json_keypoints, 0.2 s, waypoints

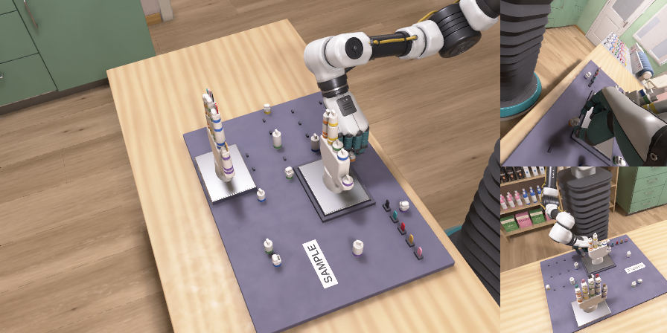R 432 -286 907, 0 1 -100, 7 100 1, 14, tips 15 27 124, 15 68 125, 7 43 74, -10 40 66, -21 39 60. Base. Camera 952 329 1783, -25 -60 -76, -87 48 -9
{"arm": {"points": [432.0, -287.8, 1026.8, 430.5, -303.3, 906.7, 433.0, -269.6, 907.0], "thumb": [14.9, 26.7, 124.3], "index": [15.2, 67.6, 125.2], "middle": [6.6, 43.3, 73.9], "ring": [-9.8, 40.0, 66.3], "little": [-21.4, 38.6, 59.8]}, "base": [0.0, 0.0, 0.000]}

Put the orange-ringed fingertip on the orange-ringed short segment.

{"arm": {"points": [430.7, -283.9, 1020.2, 430.1, -300.8, 900.2, 431.7, -266.8, 900.2], "thumb": [15.0, 26.5, 124.3], "index": [15.0, 67.8, 125.1], "middle": [6.6, 43.5, 73.5], "ring": [-9.9, 40.0, 65.6], "little": [-21.1, 38.6, 59.9]}, "base": [0.1, 0.0, 0.000]}
